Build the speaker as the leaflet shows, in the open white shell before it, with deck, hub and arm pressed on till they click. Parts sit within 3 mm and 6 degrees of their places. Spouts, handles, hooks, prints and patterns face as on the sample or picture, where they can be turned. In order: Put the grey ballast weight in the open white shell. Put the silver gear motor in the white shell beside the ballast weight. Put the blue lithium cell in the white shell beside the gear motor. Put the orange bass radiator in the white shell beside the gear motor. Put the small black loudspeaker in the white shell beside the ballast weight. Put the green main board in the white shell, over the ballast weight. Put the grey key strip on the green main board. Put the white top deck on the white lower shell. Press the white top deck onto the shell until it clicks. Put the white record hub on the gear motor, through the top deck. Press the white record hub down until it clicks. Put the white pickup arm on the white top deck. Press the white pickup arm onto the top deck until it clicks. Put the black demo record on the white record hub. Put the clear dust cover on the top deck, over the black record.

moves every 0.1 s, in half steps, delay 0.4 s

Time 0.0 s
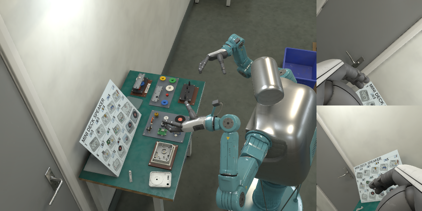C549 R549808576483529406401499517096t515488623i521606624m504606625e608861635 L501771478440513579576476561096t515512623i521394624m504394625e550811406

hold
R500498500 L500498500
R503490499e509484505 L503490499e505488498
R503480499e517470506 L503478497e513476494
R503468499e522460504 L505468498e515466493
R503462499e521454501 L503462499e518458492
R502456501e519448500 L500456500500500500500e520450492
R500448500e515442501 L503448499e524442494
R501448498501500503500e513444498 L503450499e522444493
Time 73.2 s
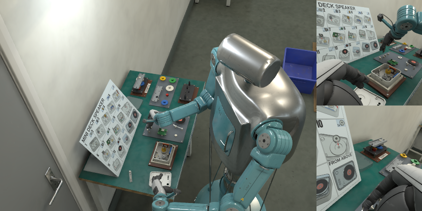C549 R463875547457590499497500600005t515532624i516559625m507545563e547837557 L491862450552567553571500430096t515512623i521394624m504394625e551820399

R505498485498460499500e509486552
R506498483498460499500e508484550
R504496482499462502500e507484547
R506498483499462502500
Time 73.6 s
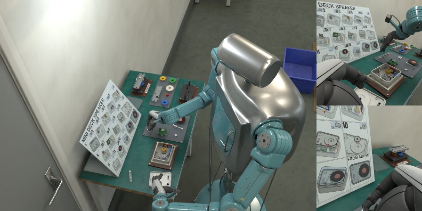C549 R465874543459590487469500595005t515532624i516559625m507545563e552836566 L491862450552567553571500430096t515512623i521394624m504394625e551820399

R503498484498462499500
R503498484498462499500
R504496482500460500500
R506496483500460500500
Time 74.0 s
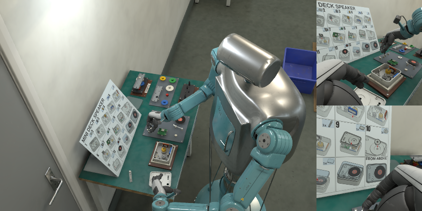C549 R466874538465590474440500580005t515532624i516559625m507545563e554832579 L491862450552567553571500430096t515512623i521394624m504394625e551820399

R506498483498462499500e483470547
R503498484498462499500
R502498484498462499500
R502498482497462501500t503519494
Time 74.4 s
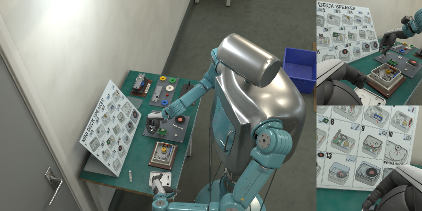C549 R467873534474590465420500560005t515532624i516559625m507545563e553828588 L491862450552567553571500430096t515512623i521394624m504394625e551820399

R504496482499460502500
R504496482500460500500
R502496482498462499500
R502498482498462499500
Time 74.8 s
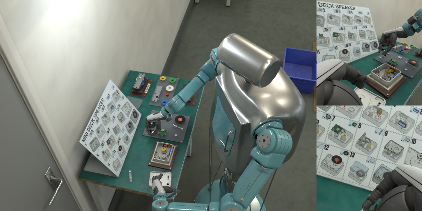C549 R469873531484590459408501539005t515532624i516559625m507545563e549823594 L491862450552567553571500430096t515512623i521394624m504394625e551820399

R504498482500462500500
R505498480500460500500
R505498480499460497500
R502496482499462497500
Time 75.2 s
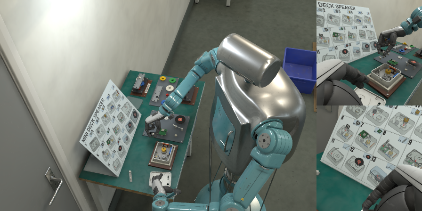C549 R470872526497589455400501507005t516532624i516560625m507545563e541815602 L491862450552567553571500430096t515512623i521394624m504394625e551820399

R502496482498462499500
R505496480498460499500
R505498480500460500500
R503498480500462500500
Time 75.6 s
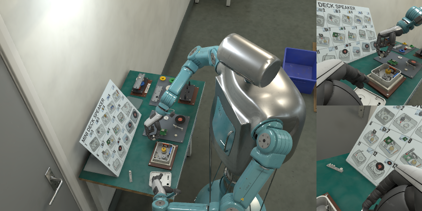C549 R471872523509589456402501482005t516532624i516560625m507545563e534809605 L491862450552567553571500430096t515512623i521394624m504394625e551820399

R503498480501462498500
R503496480501462498500
R504496478498460499500
R506496477498460499500
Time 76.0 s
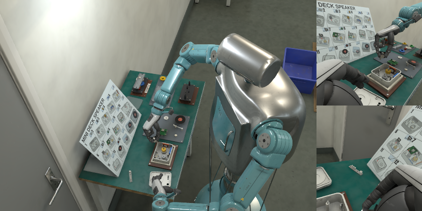C549 R473871519521589460411501455005t516532624i516560625m507545563e523802605 L491862450552567553571500430096t515512623i521394624m504394625e551820399

R506496477501460498500
R506496477501460498500
R505496479498460499500
R505498479498462499500
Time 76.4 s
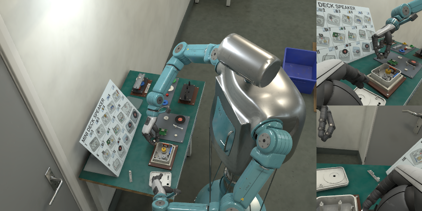C549 R474871514533589469429501429005t516532624i516560625m507545563e513799600 L491862450552567553571500430096t515512623i521394624m504394625e551820399

R505498479500462500500
R505500479500462500500
R503518484500472500500
R501534490500482500500
